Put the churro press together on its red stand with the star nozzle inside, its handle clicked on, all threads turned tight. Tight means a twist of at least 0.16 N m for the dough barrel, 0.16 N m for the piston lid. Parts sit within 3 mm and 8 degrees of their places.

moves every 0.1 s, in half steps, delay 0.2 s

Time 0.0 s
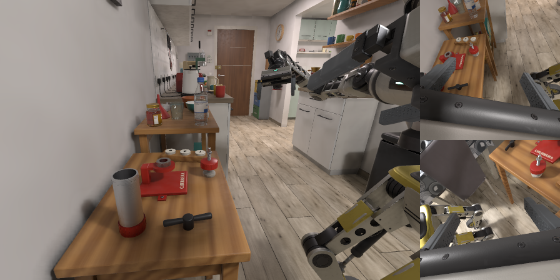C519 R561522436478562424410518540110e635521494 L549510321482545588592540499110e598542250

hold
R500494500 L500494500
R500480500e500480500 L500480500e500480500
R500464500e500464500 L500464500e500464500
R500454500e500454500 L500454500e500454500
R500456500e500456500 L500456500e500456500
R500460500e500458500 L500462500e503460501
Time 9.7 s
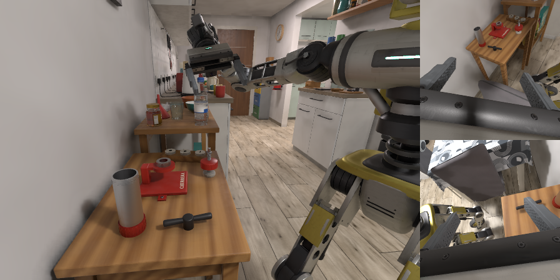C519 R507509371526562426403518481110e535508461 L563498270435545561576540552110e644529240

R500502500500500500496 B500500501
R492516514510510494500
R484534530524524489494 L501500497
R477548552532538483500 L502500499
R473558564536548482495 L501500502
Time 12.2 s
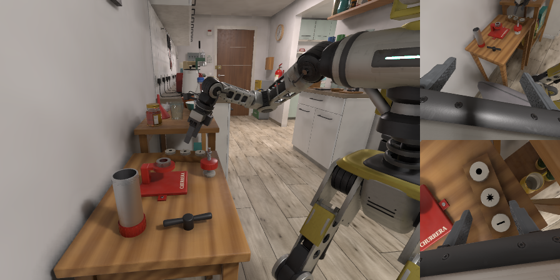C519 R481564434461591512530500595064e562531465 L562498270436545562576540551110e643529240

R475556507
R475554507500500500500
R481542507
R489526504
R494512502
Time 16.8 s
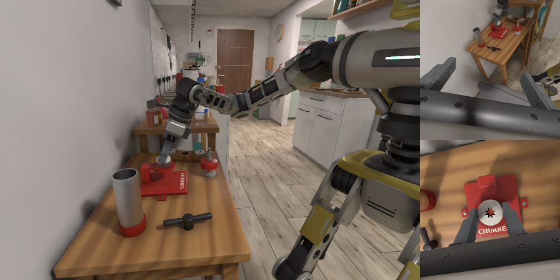C519 R464563387460591495487500599041e530533444 L562498270435545562576540551110e643529240

hold
R500496500
R499478498502496499500
R498458488506490498503
R492458458516462492500
R487468428528432485503e439486420
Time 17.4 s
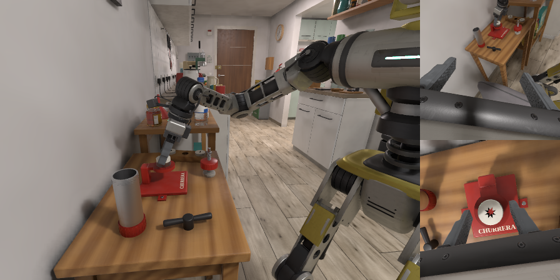C519 R464562387460591495486500599064e530532444 L562498271436545562576540551110e643529240

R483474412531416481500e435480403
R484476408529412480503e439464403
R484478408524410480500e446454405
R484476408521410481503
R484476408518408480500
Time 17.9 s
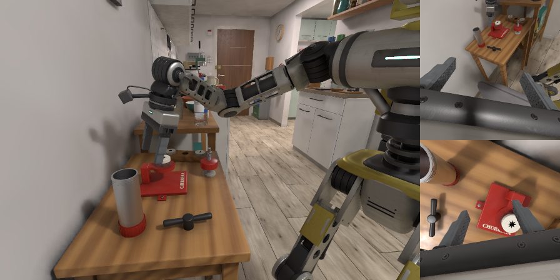C519 R461553369475597496433486572073e515526425 L562498270435545562576540551110e643529240

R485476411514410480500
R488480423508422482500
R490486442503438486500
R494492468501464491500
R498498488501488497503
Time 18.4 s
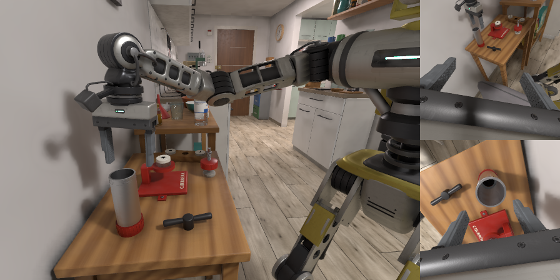C519 R457547346496600500400496499076e506511397 L562498270435545562576540551110e643529240

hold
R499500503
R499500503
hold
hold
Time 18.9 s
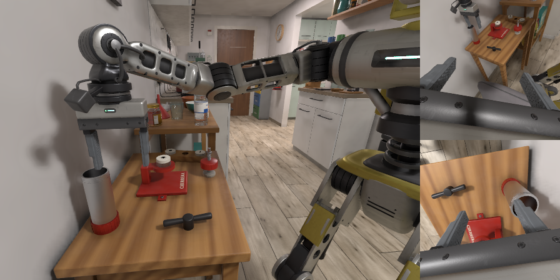C519 R456546341500600500401500483079e506508390 L562498270436545562576540551110e643529240

hold
R479500502500506500500
R461500504500510500500
R454498503500512500500
R456500504498512501500
R463500504498510501500
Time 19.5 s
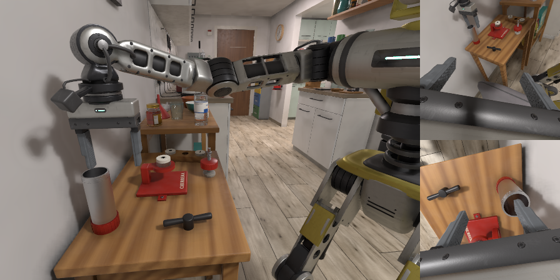C519 R451546342500600500401500488079e506505387 L562498270435545562576540551110e643529240

R478502504
Re513474467
hold
hold
hold
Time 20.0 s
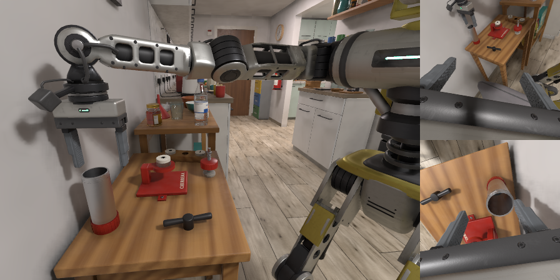C519 R445546343500600499400500494079e510494374 L562498270435545562576540551110e643529240

R498500501497510503500
R499500503494518507500
R500502506492520507500
R499502503490522506500
R497502503486532508500
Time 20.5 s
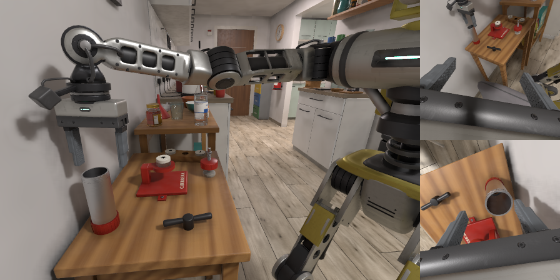C519 R444546343496600497400496502079e507499381 L562498271436545562576540551110e643529240

R496502506481540512500
R497502508476544511500e500550562
R498502507474546510500
R496500506473546508500
R496500506472544506500
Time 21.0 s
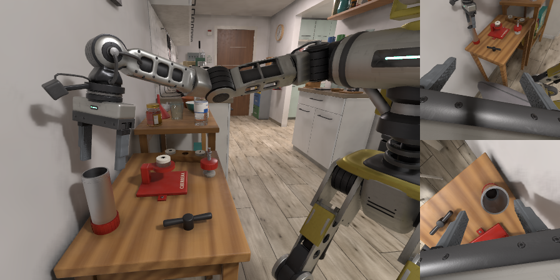C519 R444547344486598485406491532079e506510396 L562498271436545562576540551110e643529240

R496500506472540504500
R498502505475536503500
R500500504484522502500
hold
hold
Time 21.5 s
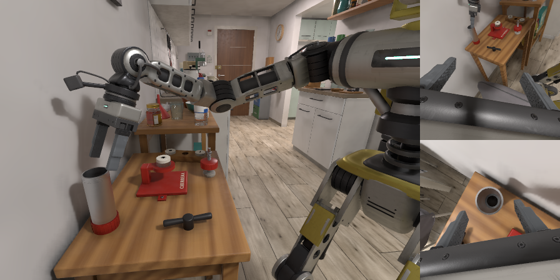C519 R443547346471591470427499568079e509520409 L562498271436545562576540551110e643529240

R499500498
R499502498
R493516494
R489530489
R485548484
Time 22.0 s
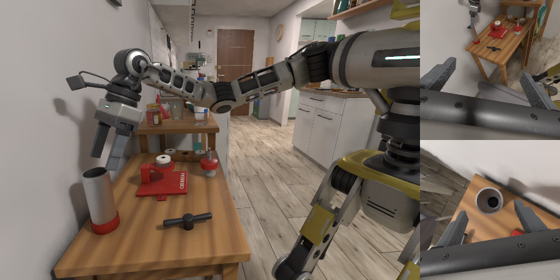C519 R443547346470590469428500569079e509520410 L562498270435545562576540551110e643529240

R482556481
R485550482
R489534487501502502500
R493524492
R495518493500500500500
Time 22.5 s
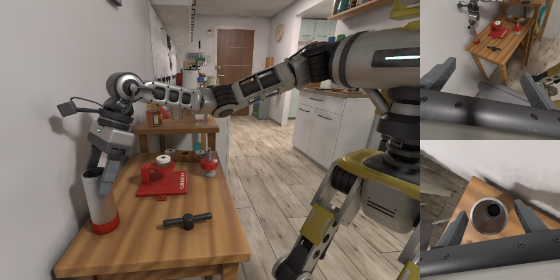C519 R439559342470590469428500569079e510523405 L562498270436545562576540551110e643529240

R497510497
hold
hold
R500500500500500500466
hold
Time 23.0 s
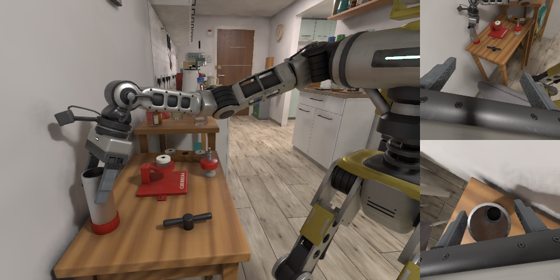C519 R438562341470590469428500569079e510523402 L562498270436545562576540551110e643529240

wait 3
R500500500500500500492
hold
hold
R500476500
R501452504
R511426524e495486526
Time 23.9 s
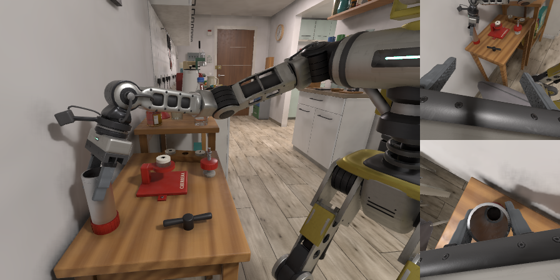C519 R438562341470590469428500569051e510523402 L562498270436545562576540551110e643529240

R528414549
R541420574
R550434590
R556452601
R559462604
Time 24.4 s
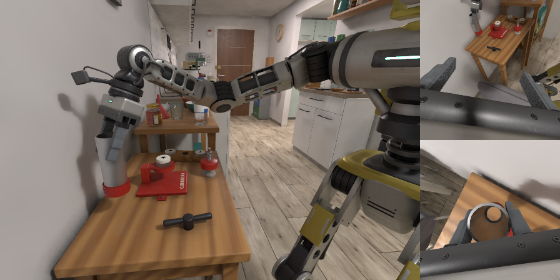C519 R444543352470590469428500569051e509520413 L562498270436545562576540551110e643529240

R560476606
R557486602e551494600
R547494583e549490582
R533496558
R518498530
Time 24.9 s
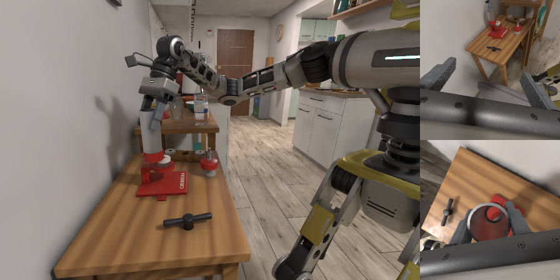C519 R459536379470590469428500569051e519519440 L562498271436545562576540551110e643529240

hold
hold
hold
R500502500
R500506500
R501510502
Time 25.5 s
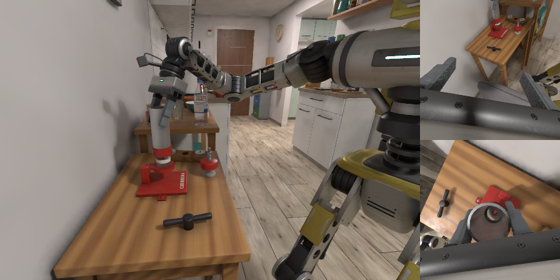C519 R463536385470590469428500569051e524517448 L562498270436545562576540551110e643529240

R501510502
R500510500
R500510500
R500512500
R501510502
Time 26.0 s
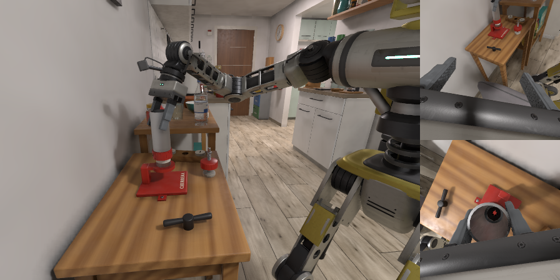C519 R463538385470590469428500569051e525518449 L562498270436545562576540551110e643529240

R500510500
R500510500
R500512500
R501512502
R501514502
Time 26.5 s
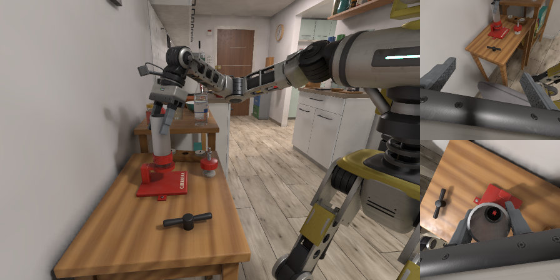C519 R463541385470590469428500569051e526518450 L562498270435545562576540551110e643529240

R498500501500500500500
hold
hold
hold
hold
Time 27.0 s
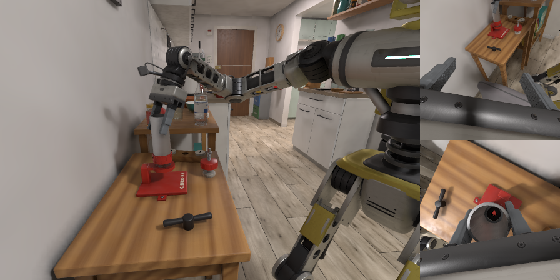C519 R462541385470590469428500569051e526518450 L562498271436545562576540551110e643529240

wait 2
R503500501
hold
R503502501
R500504500
R500506500
R500508500
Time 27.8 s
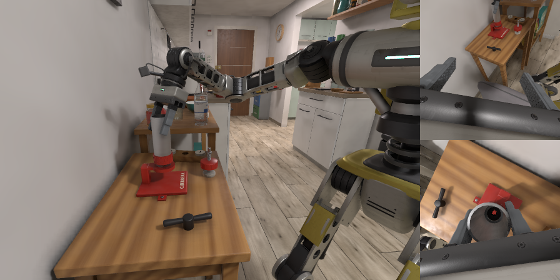C519 R463542385470590469428500569051e526518450 L562498270436545562576540551110e643529240

R500506500
hold
hold
R498506501500516500500
R496506501500534500500
R497506503500540500500
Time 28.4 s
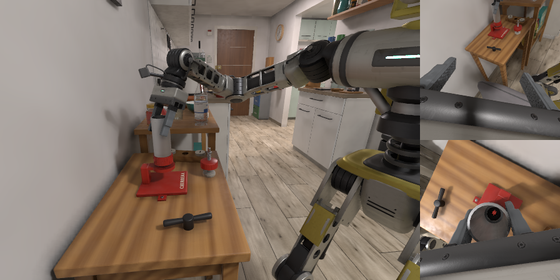C519 R463542385470590469428500569051e527518450 L563498270435545562576540551110e643529240

R497504503500540500500
R497504503500540500500
R497504503500542500500
R497504503500542500500
R497504503500540500500
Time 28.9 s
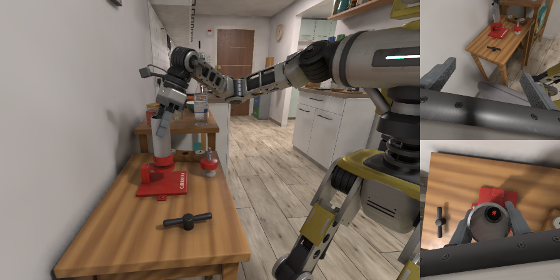C519 R462543386461590482458500591051e526520449 L563498270435545562576540551110e643529240

R497504503500540500500
R497504503500542500500
R497504503500542500500
R499504503500538500521
R498504501500524500500
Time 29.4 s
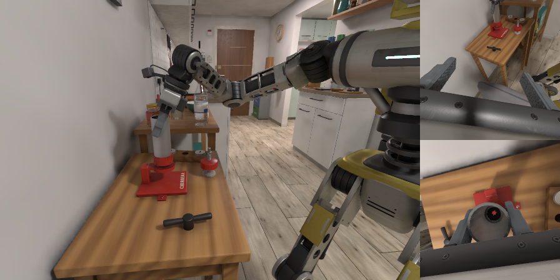C519 R462543387457590496491500600051e523522444 L563498271435545562576540551110e643529240

hold
hold
R502500499501492497500
R502502495501456487500
R506500493503416475500
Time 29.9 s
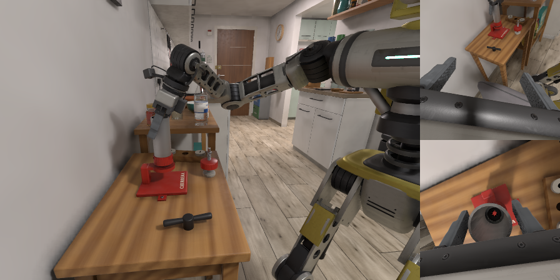C519 R461543387457590504509500600072e521523440 L562498270435545562576540551110e643529240

R509500495508398471500
R511500496513394473500
R512500498519392476500e475470480
R509498501522392479500e472458478
R506498504527392485500e472450478
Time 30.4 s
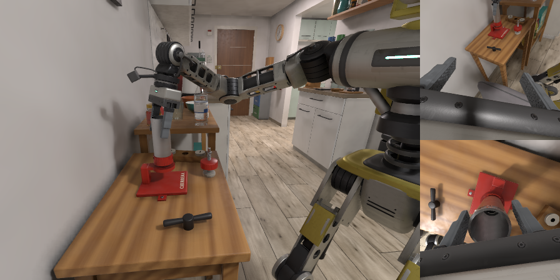C519 R464543386483598487434499575072e520518442 L562498270435545562576540551110e643529240

R505498507527392492500e476450481
R502498506518392497500e486462492
R501498504506394500500
R500500500500394500500
R500502500500396500500
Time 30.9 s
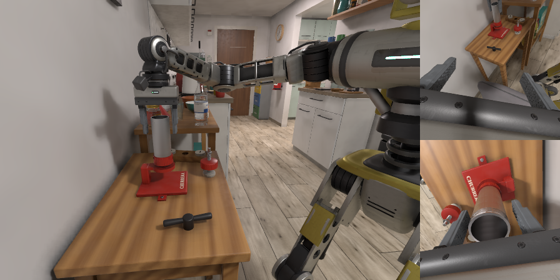C519 R465543387500600501401500486072e514507437 L562498270435545562576540551110e643529240

R500502500500412500500
R500500500500434500473
R500500500500462500500
hold
hold
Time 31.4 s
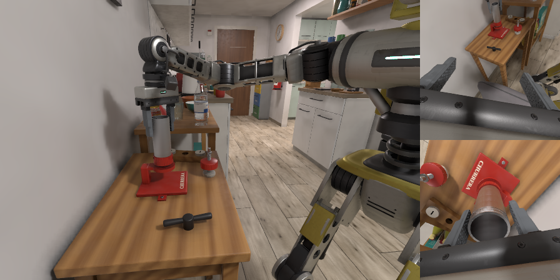C519 R465543387499600500436500423063e514505438 L562498270435545562576540551110e643529240

hold
R497500497500500500493
R497500497500500500504
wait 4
R497500499500548500500
R497500499500594500500
R497500497500612500500
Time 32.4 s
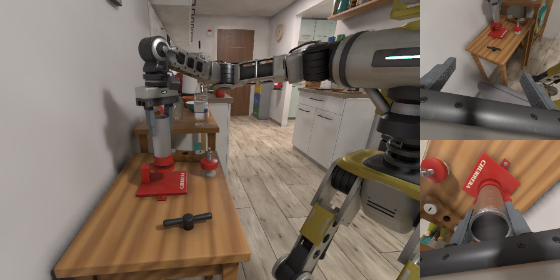C519 R465543387500600500439500421050e514505438 L563498271435545562576540551110e643529240

R497500497500614500500
R497500497500616500500
R497500499500616500500
R497500499500614500500
R497500499501614502500
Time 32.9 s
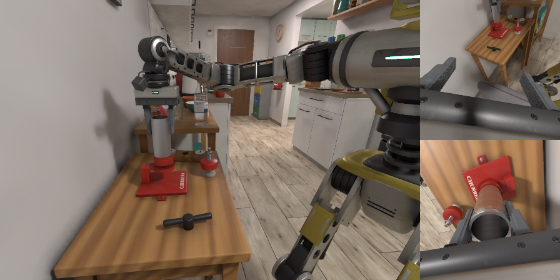C519 R465543387500600500400500510050e514507437 L563498271435545562576540551110e643529240

R497500497501614502500e497490499
R497500499501614502500
R497500499501616502500
R497500499501616502500
R497500499500614500500
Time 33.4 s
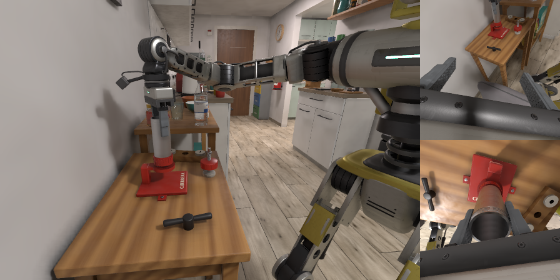C519 R465543387500600500448500585050e514506437 L563498271435545562576540551110e643529240

R499500496500614500500
R499500496500616500500
R499500496500616500500e498490501
R499500498502614499500
R499500498502614499500
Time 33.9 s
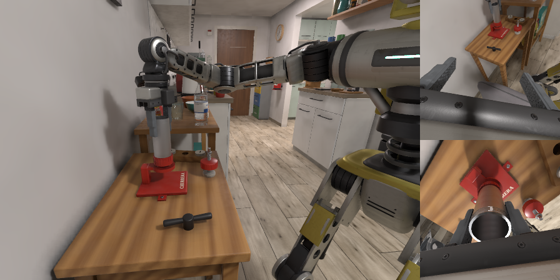C519 R465543387500600500556500583050e514508437 L562498271436545562576540551110e643529240

R499500498502614499500
R499500496500614500500
R499500496500614500500
R499500496500608500500
R497500497500570500500
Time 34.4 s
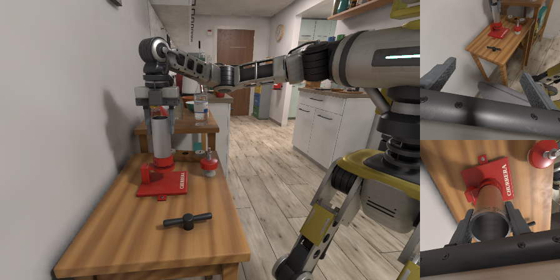C519 R465543387500600499600500495050e514507437 L563498271435545562576540551110e643529240

hold
hold
hold
R500500500500500500500
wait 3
R499500498500500500513
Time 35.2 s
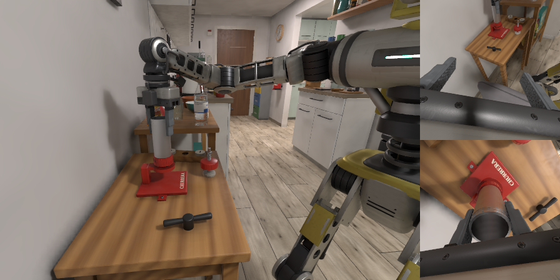C519 R465543388500600500590500457050e514508437 L562498270435545562576540551110e643529240

hold
hold
hold
R500500500500484500500
R500500500500440500500
R497500499500400500500
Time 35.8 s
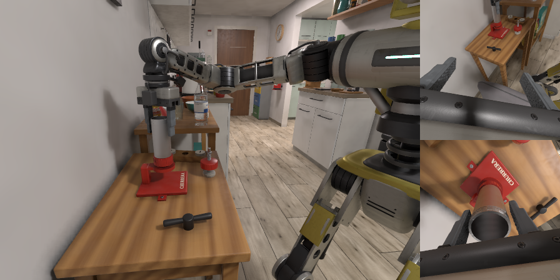C519 R465543387500600499590500457063e514508437 L562498270435545562576540551110e643529240

R497500499502384499500
R500500500502382499500
R500500500500382500500
R501502502500380500500
R500502500500380500500
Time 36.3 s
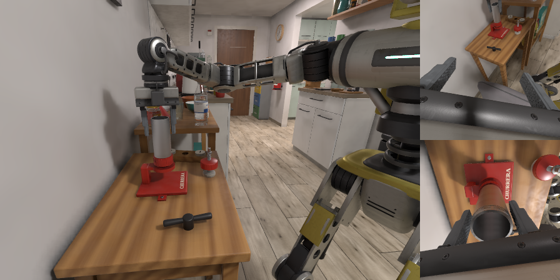C519 R465543387500600500593500537063e514507437 L562498270436545562576540551110e643529240

R500500500500382500500
R500500500500382500500
R500500500500380500500
R500500500500380500500
R500500500500382500500
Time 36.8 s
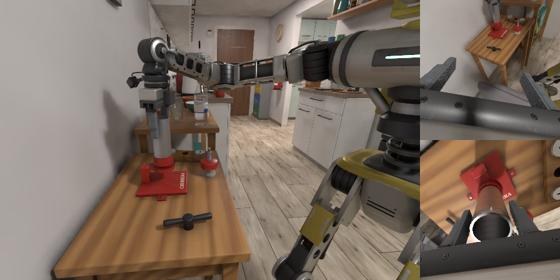C519 R465544387500600500509500600063e514506437 L562498270436545562576540551110e643529240

R500498500500382500500
R500498500500380500500
R500500500500380500500
R500502500500380500500
R500500500500382500500
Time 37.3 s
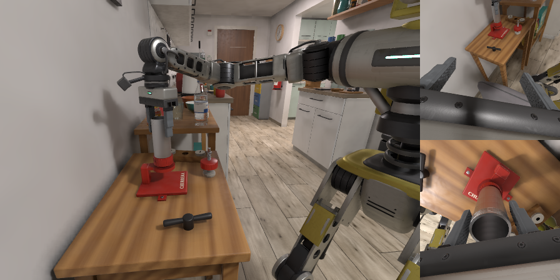C519 R465543387500600500415500553063e514505438 L562498270436545562576540551110e643529240

R500500500500382500500
R500500500500380500500
R500500500500390500500
R500500500500412500500
R500500500502440499481
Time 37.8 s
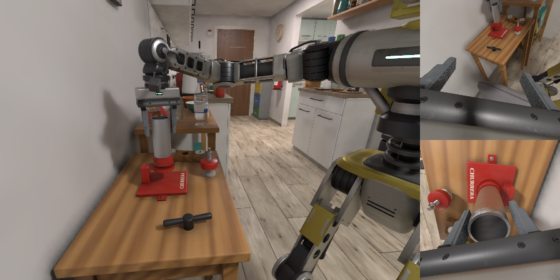C519 R465544387499600500414499449063e514504438 L562498270436545562576540551110e643529240

R500500500502472499500
R500500500500492500500
hold
R499500496498518501500
R499500496498562501492
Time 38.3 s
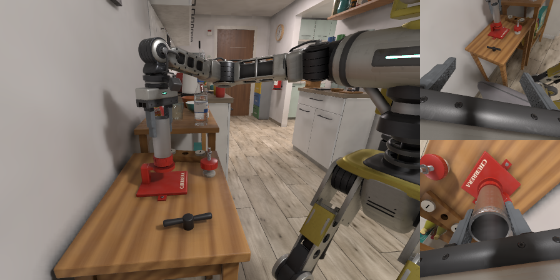C519 R465544388500600500446500416051e514503438 L563498271436545562576540551110e643529240

R499500496498598501500
R499500496498614501500
R499500496500616500500
R499500496500616500500
R497500497501616502500
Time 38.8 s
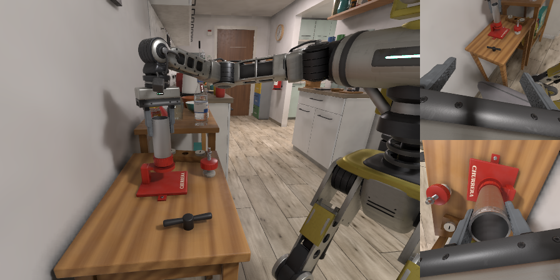C519 R465544388500600500413500451051e514504438 L562498271436545562576540551110e643529240

R497500497501616502500
R497500497501616502500
R497500497501618502500
R497500497501618502500e500498500
R497500497501616502500
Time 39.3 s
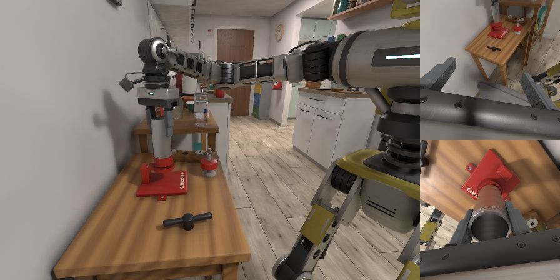C519 R465544388501600500420500559051e514505438 L563498271435545562576540551110e643529240

R497500497501616502500
R497500497501616502500
R497500497502616499500
R497500497502616499500
R497500497502618499500
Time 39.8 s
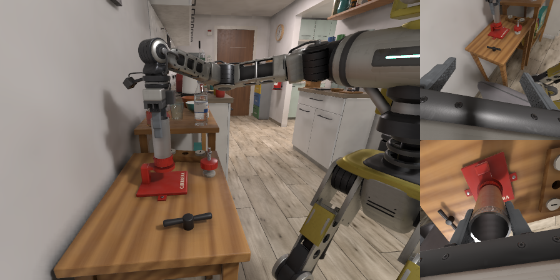C519 R465544387501600500512500599051e514506438 L563498271435545562576540551110e643529240

R497500499502618499500
R497500499502616499500
R497500499502616499500
R497500499502616499500
R497500499502616499500
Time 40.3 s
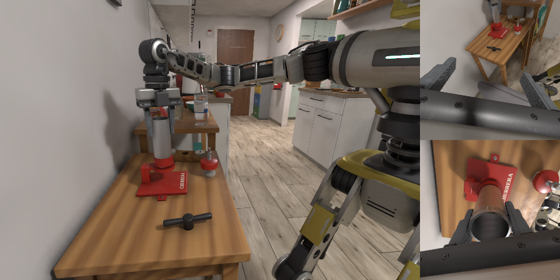C519 R465544387500600499592500539051e514507437 L563498271435545562576540551110e643529240

R497500499500600500500
R497500499500558500500
hold
hold
R500500500500500500500
